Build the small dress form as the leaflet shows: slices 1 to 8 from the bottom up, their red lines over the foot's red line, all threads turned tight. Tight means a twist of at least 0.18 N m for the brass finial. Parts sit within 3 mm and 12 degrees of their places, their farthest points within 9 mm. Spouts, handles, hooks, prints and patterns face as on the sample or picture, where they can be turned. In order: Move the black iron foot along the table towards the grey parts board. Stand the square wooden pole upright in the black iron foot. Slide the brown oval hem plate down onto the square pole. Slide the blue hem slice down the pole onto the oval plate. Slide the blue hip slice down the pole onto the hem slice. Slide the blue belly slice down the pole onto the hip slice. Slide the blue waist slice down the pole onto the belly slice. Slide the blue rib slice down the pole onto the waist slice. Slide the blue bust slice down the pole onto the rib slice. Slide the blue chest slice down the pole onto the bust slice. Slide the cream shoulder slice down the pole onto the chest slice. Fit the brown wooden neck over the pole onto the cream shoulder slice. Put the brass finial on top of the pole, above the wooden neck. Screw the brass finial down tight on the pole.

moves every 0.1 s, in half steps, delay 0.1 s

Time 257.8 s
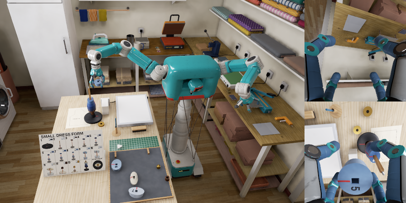C537 R410720590501600492423506563071t500458623i541500623m500543623r457500623e453676651 L670722547556576533418546534085t500548623i549500623m500451623r451500623e678670592

B489500499
B490500499
B490500499
B490500499
B490500499
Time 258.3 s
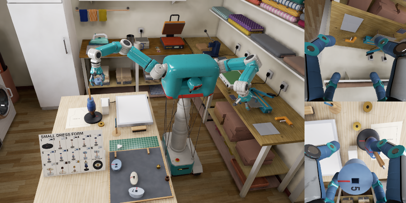C537 R409720595501600492423506564071t500458623i541500623m500543623r457500623e452676656 L669722553556576533418546534085t500548623i549500623m500451623r451500623e677670597

B491500499
B492500499
B493500500
B494500500
B496500500
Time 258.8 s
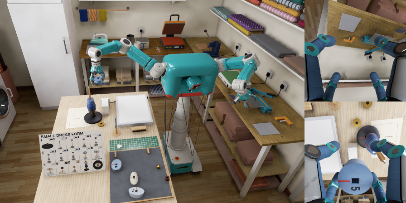C537 R408720599501600492423506564071t500458623i541500623m500543623r457500623e451676660 L668722557556576533418546534085t500548623i549500623m500451623r451500623e676670601

B497500500
hold
hold
hold
R491502500
